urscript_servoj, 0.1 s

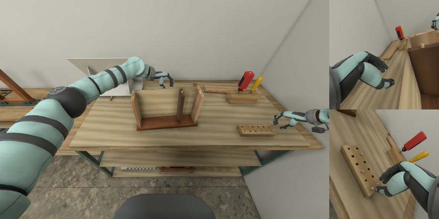R joints 41 93 -63 68 152 -47 -45, 460 -588 100, -1 0 -100, 94 35 0, 17, tips 13 25 105, 18 53 106, 4 54 106. L joints 85 30 -70 51 134 -50 -6, 637 -25 210, -12 -42 -90, -69 69 -23, 30, tips 13 -18 104, 18 -60 106, 4 -60 106. Torso joints 290. Base. Head 0 42. Camera 118 -3 579, 69 0 -73, 0 -100 0
servoj([0.7210, 1.6168, -1.0960, 1.1945, 2.6587, -0.8267, -0.7916]) # right
rq_move(203) # right
set_thumb([0.013, 0.025, 0.105]) # right
set_index([0.018, 0.053, 0.106]) # right
set_middle([0.004, 0.054, 0.106]) # right
servoj([1.4845, 0.5194, -1.2187, 0.8919, 2.3445, -0.8645, -0.1089]) # left
rq_move(161) # left
set_thumb([0.013, -0.018, 0.104]) # left
set_index([0.018, -0.060, 0.106]) # left
set_middle([0.004, -0.060, 0.106]) # left
set_torso([0.290])
set_base([0.000, 0.000, 0.0000])
set_head([-0.0014, 0.7325])

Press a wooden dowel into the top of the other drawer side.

servoj([0.6987, 1.5921, -1.0922, 1.1753, 2.6531, -0.8036, -0.8158]) # right
rq_move(201) # right
set_thumb([0.012, 0.025, 0.105]) # right
servoj([1.4835, 0.5206, -1.2181, 0.8928, 2.3451, -0.8650, -0.1096]) # left
rq_move(162) # left
set_thumb([0.012, -0.018, 0.105]) # left
set_middle([0.004, -0.061, 0.106]) # left
